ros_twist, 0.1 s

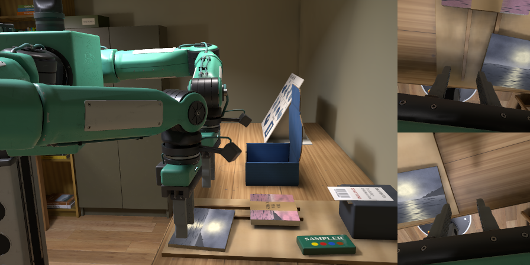R 383 -415 84, 0 1 -100, -25 -97 -1, 43. L 446 -180 86, 1 0 -100, -26 -96 0, 44. Base. Camera 382 -1048 392, 5 98 -21, 100 -6 -3

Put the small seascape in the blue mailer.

right_twist: {linear: {x: 0.028, y: -0.001, z: -0.143}, angular: {x: -0.01, y: -0.04, z: -0.03}}
right_gripper: {position: 0.043}
left_twist: {linear: {x: 0.031, y: -0.011, z: -0.134}, angular: {x: 0.00, y: 0.00, z: -0.04}}
left_gripper: {position: 0.044}
cmd_vel: {linear: {x: 0.000, y: 0.000}, angular: {z: 0.00}}
